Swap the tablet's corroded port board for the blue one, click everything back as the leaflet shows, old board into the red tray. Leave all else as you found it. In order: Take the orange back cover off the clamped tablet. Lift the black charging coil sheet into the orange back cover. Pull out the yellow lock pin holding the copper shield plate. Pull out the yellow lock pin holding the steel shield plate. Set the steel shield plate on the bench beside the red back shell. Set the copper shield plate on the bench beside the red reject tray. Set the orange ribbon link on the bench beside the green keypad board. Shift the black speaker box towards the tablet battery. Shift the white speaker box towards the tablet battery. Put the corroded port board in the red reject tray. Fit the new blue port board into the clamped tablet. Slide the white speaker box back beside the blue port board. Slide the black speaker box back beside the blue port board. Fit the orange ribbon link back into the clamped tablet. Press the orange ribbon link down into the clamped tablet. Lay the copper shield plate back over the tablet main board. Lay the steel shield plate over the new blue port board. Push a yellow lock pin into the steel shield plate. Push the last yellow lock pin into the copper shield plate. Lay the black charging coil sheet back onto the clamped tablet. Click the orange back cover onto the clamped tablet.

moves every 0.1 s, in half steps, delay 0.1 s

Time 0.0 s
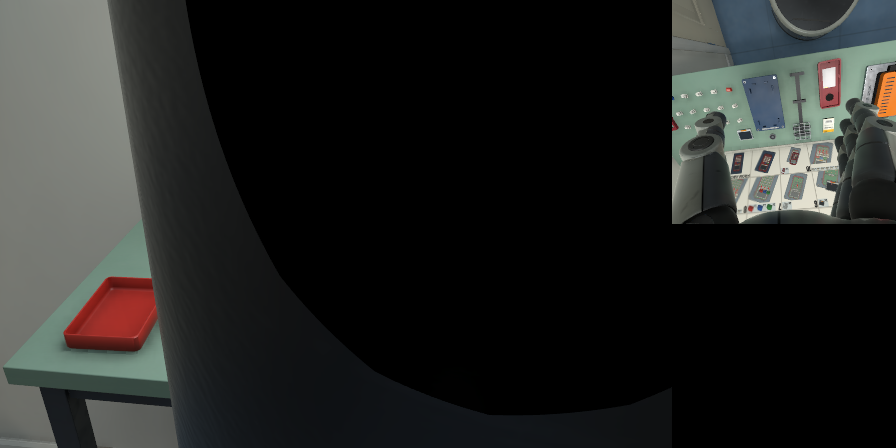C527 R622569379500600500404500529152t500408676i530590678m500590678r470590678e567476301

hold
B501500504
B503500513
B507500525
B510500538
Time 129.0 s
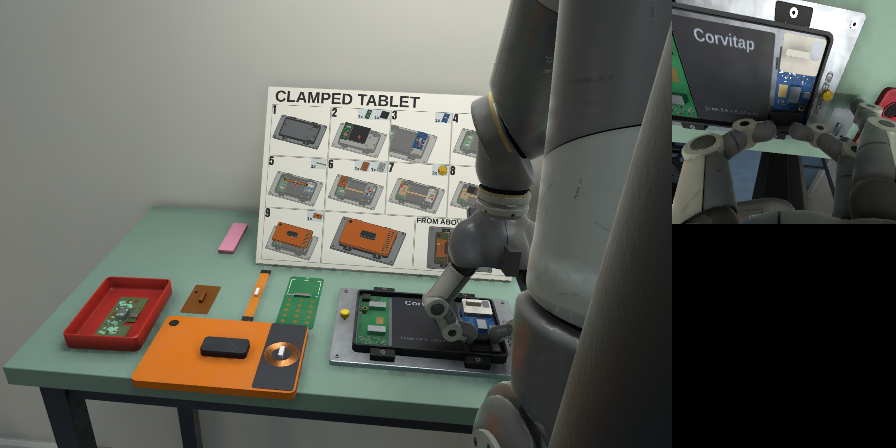C527 R551613388500599488600501500015t500478657i530594677m500516659r470594676e539475327

Rm500491498
hold
R500508500
R500498500
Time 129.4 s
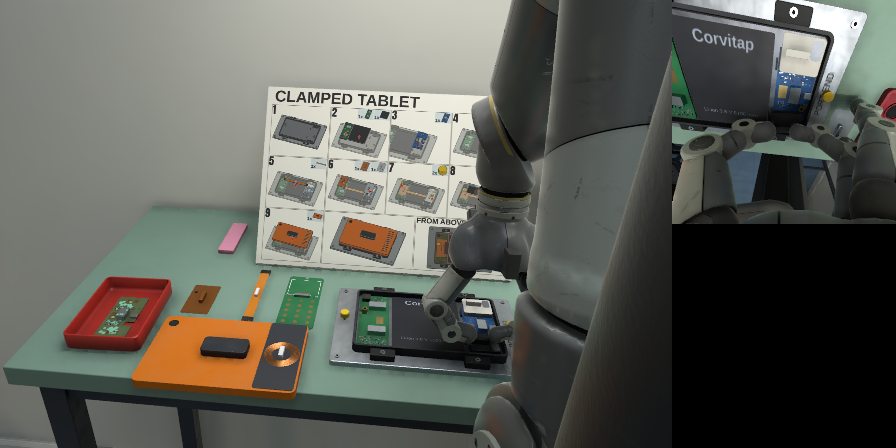C527 R551613388499599489600501500015t500478657i530594677m500516658r470594676e539475327

R500498500
hold
hold
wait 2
R500498500
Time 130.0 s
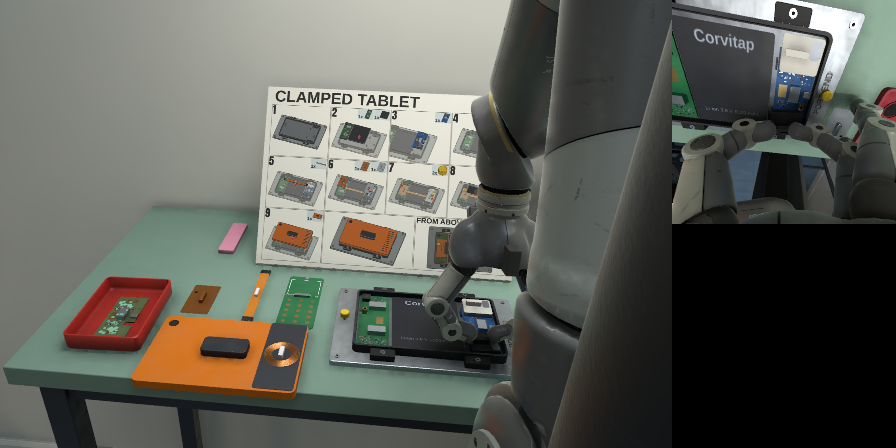C527 R551612388500599488600500500014t500478658i530594677m500516660r470594676e539475326

R500494500500502500500
R502494499500508500500
R504496500500512500500
R503500501500512500500
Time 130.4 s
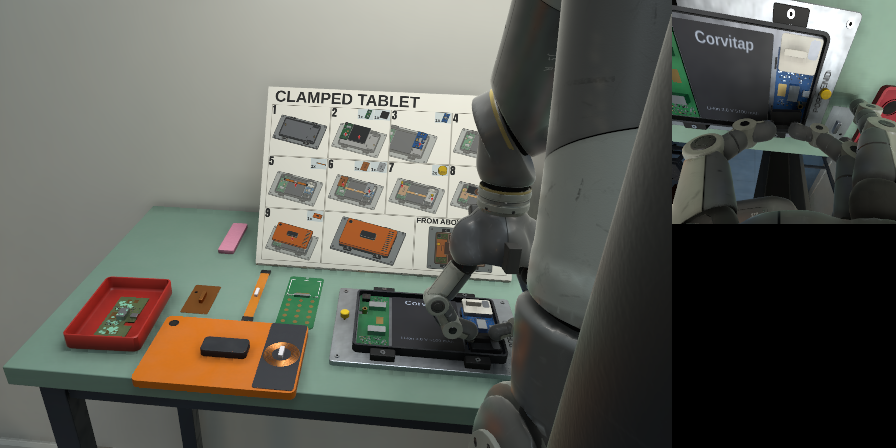C527 R551611388499599488600500498014t500478658i530594677m500516660r470594676e539475326

R503500501500510500500
Rm500491495
hold
hold
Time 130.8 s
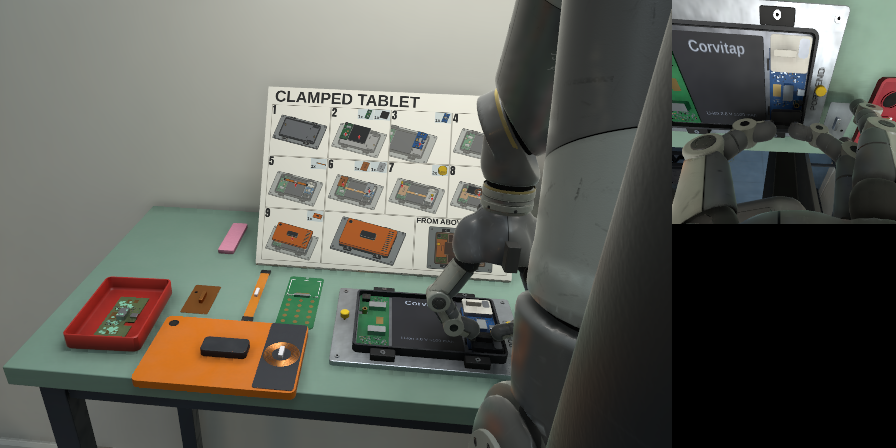C527 R552611388499599488600500491014t500478658i530594677m500516660r470594676e540475326

hold
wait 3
R500504500
R498508501
R498512501
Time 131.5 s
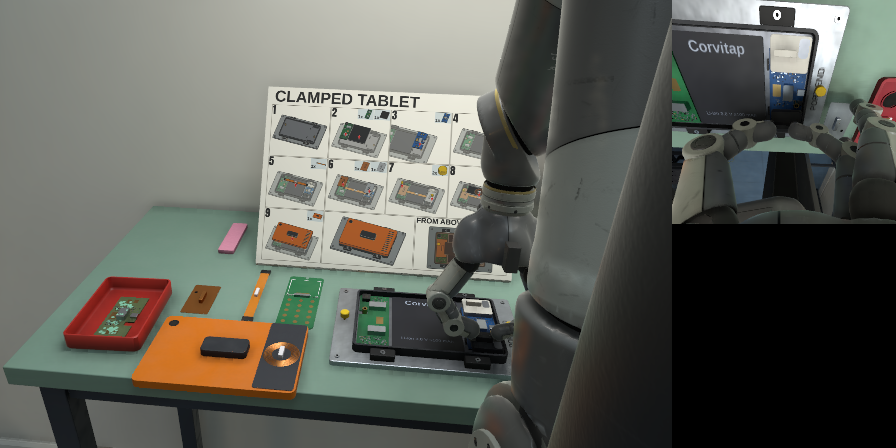C527 R552612388499599488600500491014t500478658i530594677m500516660r470594676e540475326

R500512500
R500516500
R500520500
hold
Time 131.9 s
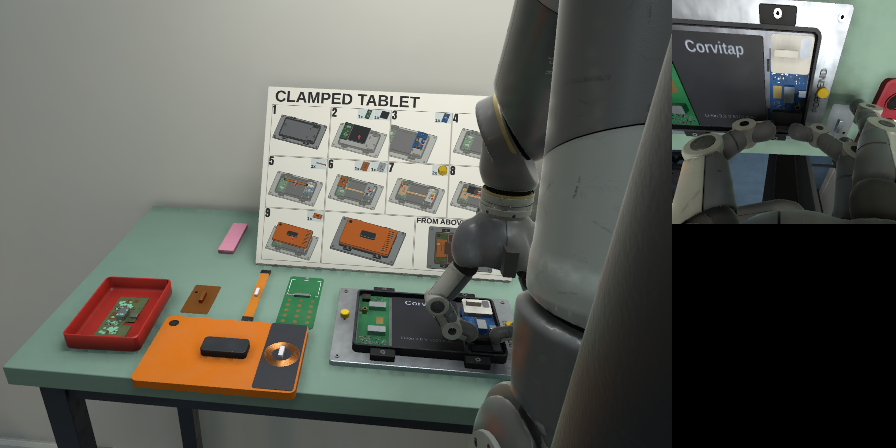C527 R552613388498599488600500491015t500478658i530594677m500516659r470594676e539475327

hold
R501504502
R503494501
R500494500
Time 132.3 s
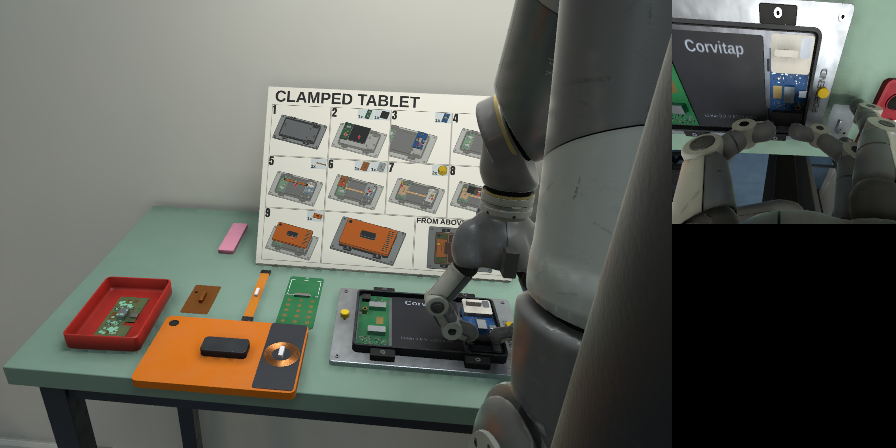C527 R552613388498599488600501491014t500478658i530594677m500516659r470594676e539475327

R500496500
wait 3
Rt500503498m500496498
Rt500500499m500499500
Rt500498500m500502500
Rt500497500m500503500
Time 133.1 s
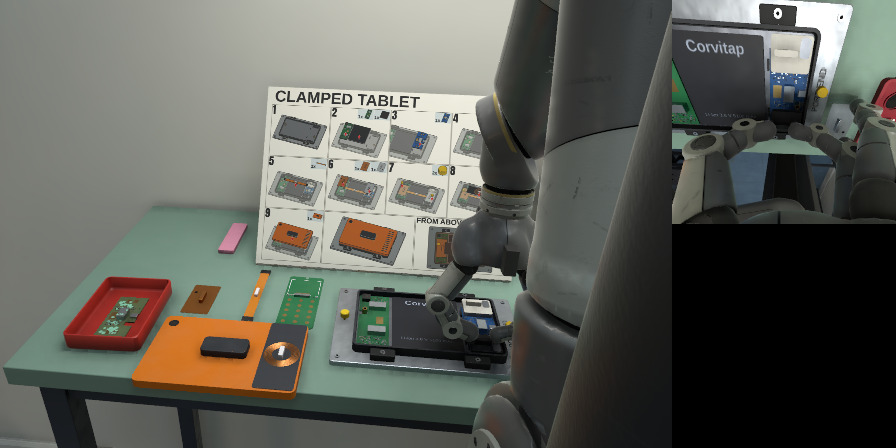C527 R552612388499599488600500491014t500478658i530594677m500515660r470594676e539475326

Rt500497500i500502499m500505500r500502499
Rt500499500i500516492r500515492
R500500500t500501500i500522487r500520489
Ri500522486r500517490
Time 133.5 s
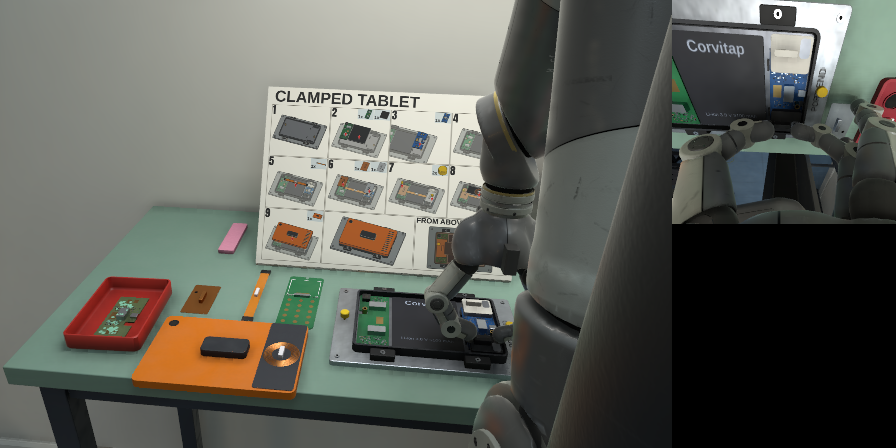C527 R552612388499599488600500491021t500475658i530599675m500519660r470598674e539475326

Ri500515489r500514490
Ri500509492r500512491
R500492500i500505495
R500480500i500503497r500506496
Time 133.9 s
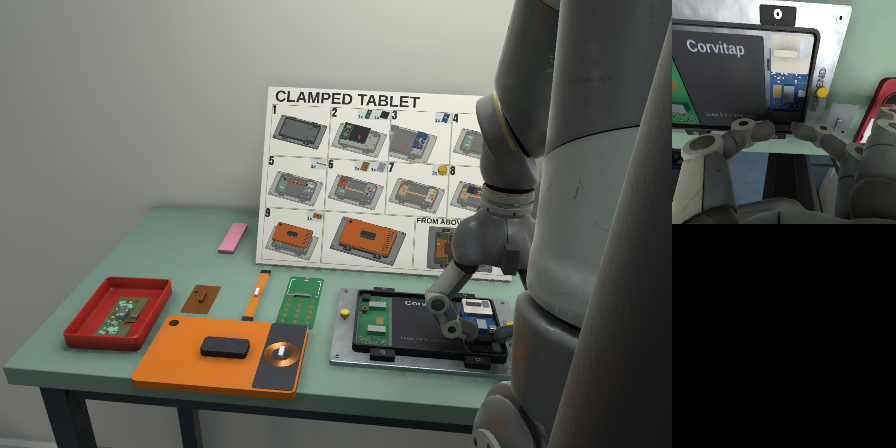C527 R552612388499599488600500491020t500477658i530621660m500520660r470619662e539475326

R489474505i500503497
R470476511501500497500i500503497
R445482523i500503497
R422492531502500495500i500503497r500501499
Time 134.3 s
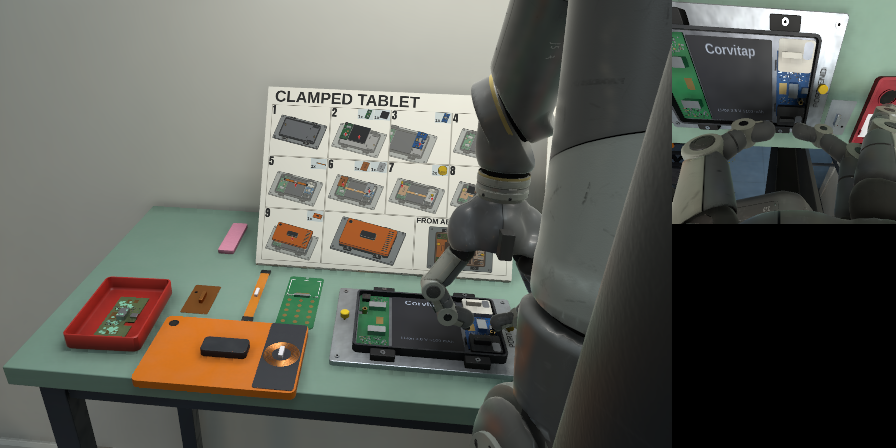C527 R549607390499599489600500491020t500477658i530619662m500520660r470624658e539474323

R409500537504500494500i500507494
R405502538504500494500
R405500538505500496500
R405500538505500496500
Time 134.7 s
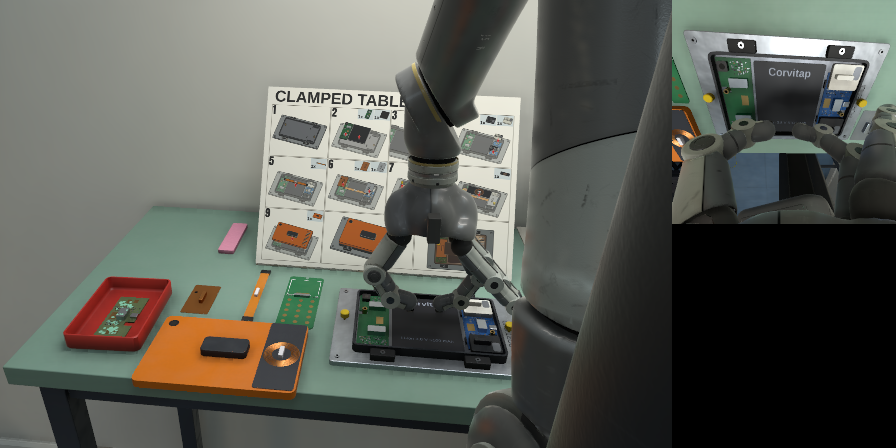C527 R530606397504599491599495491020t500477658i530622660m500520660r470623658e534475327

R405500537505498496500r500502498
R405500538505498496500
R405500538505500496500
R407500538505500496500e465522538
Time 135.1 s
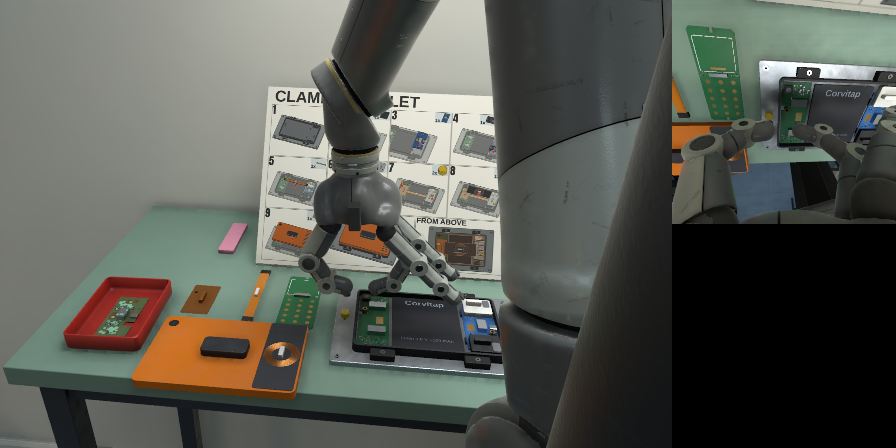C527 R509606406508599494599491491020t500477658i530625657m500520660r470623659e526478334

R405500538505500496500
R408500539505500496500
R407502538505498496500
R410508534505498496500
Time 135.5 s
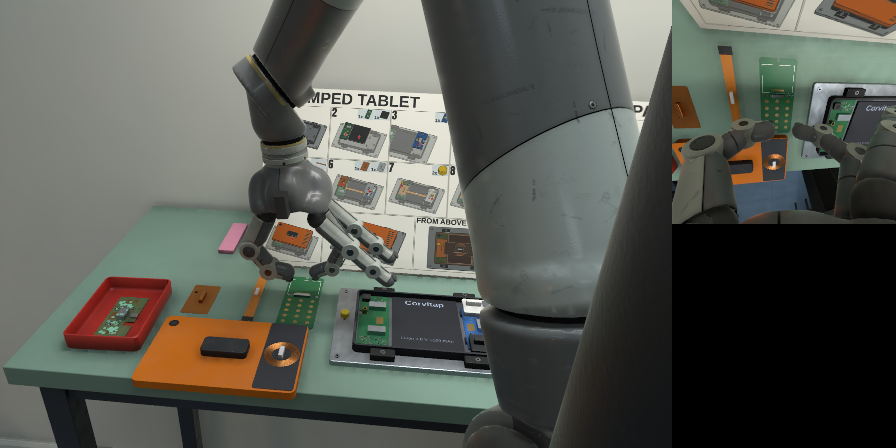C527 R489606415513599496599487490020t500477658i530625657m500520660r470623659e517484343

R433518526503500497500
R463532515
R488530508
R497514503
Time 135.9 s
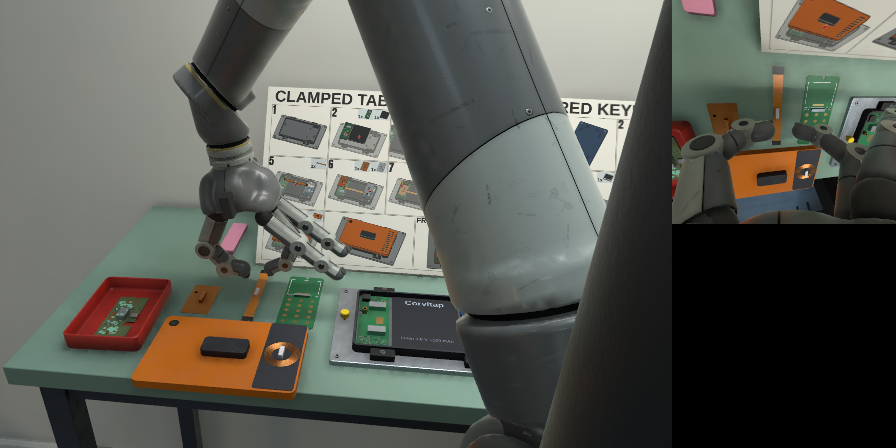C527 R474610420516599498598484491020t500477658i530625657m500520660r470623659e508491350

R500502500
hold
hold
R500500500
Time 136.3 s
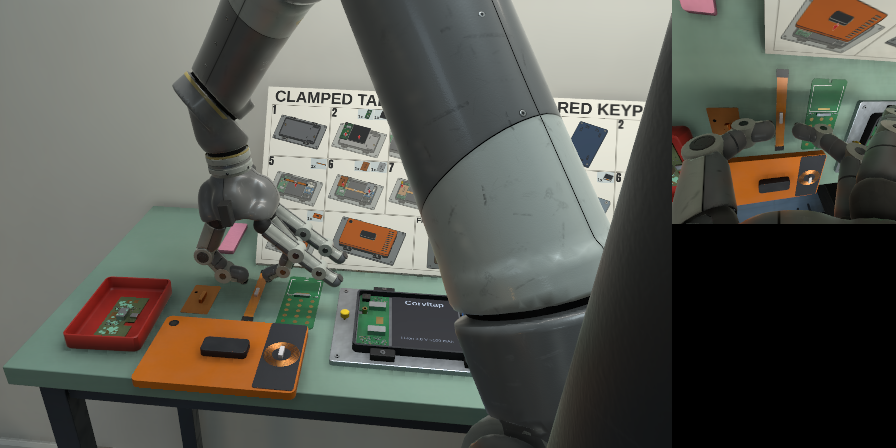C527 R474612421515599498598485491020t500477658i530625657m500520660r470623659e507491351

hold
hold
R500512500t500501499m500498499r500502498
R499524503502500499500t500503499i500498502m500495498r500500499
R499528503t500501499i500499500m500499499r500502498
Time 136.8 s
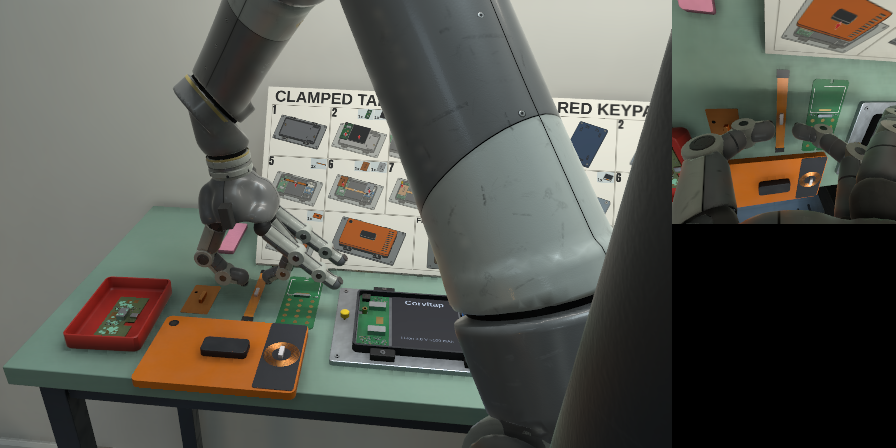C527 R474614421515599498598485490019t500477658i530625657m500520660r470622659e507492351

R500520500t500503499i500498501m500497499r500501499
R502510499t500502500i500501499m500500501r500505496
Rt500501500m500498500r500504496
R500500500t500502499i500502498m500496499r500501499
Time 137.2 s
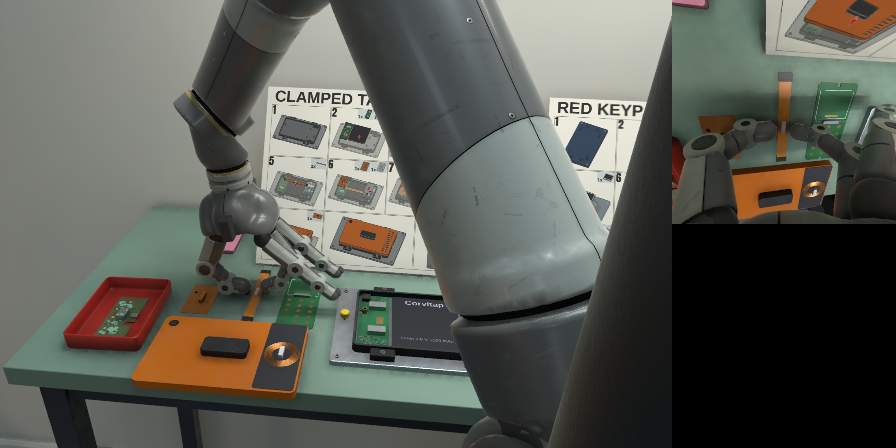C527 R473618421516599499598484491014t500479657i530620661m500517659r470622660e506493353

Rt500501500i500505496m500500501r500502498
hold
Ri500505496
Ri500504496
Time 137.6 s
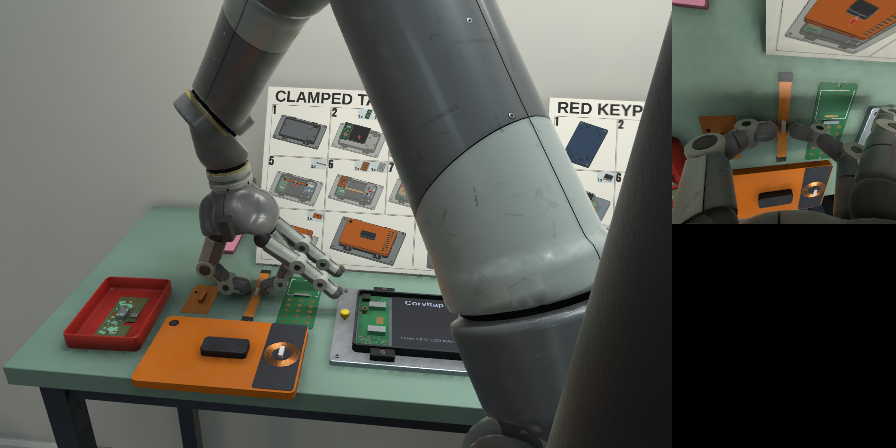C527 R473618421516599499598484490013t500480657i530622659m500516660r470624657e506493352

Ri500502498m500501500
Rt500504500m500495500
Rt500505501
R499500498m500495500
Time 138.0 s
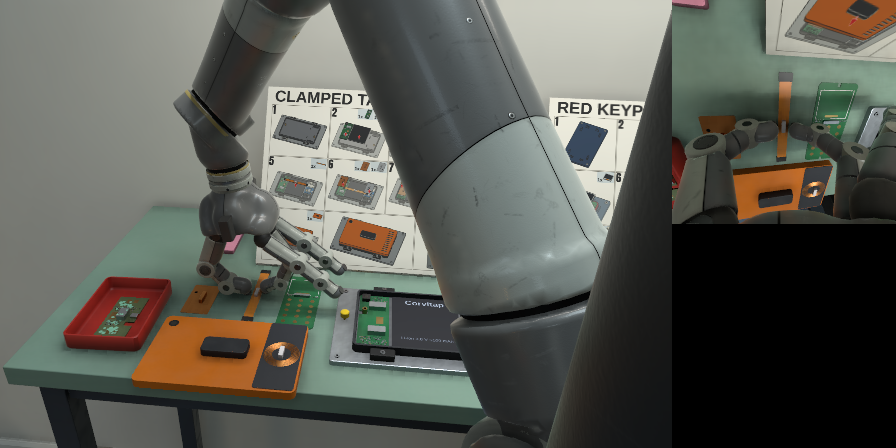C527 R473618421516599499598484490010t500482658i530625657m500515660r470624657e506493352

Rt500504500m500495500
Rt500504500m500495500
Rt500504500m500495500
Rt500504500
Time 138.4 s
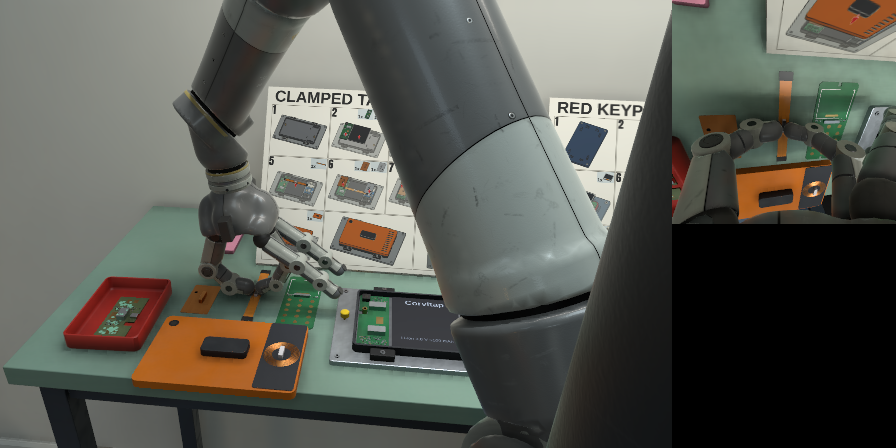C527 R473618421516599499598484490000t500486658i530625657m500509660r470624657e505493352

Rt500500499m500499499
Rt500502497i500497503m500495496r500498502
Rt500504496i500493506m500491494r500493506
R500496500i500493506
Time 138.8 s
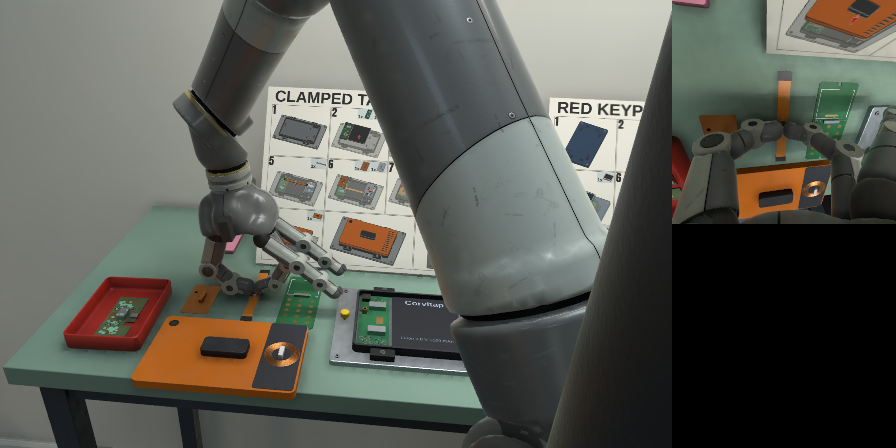C527 R473618421516599499598484490000t500487658i530624658m500508660r470624658e506493352

R500484500t500505497i500492506r500492506
R500470500t500506497i500492506m500491495r500492506
R504452500t500507496i500492506m500490494r500492506
R510440498500498500500i500492505r500492505
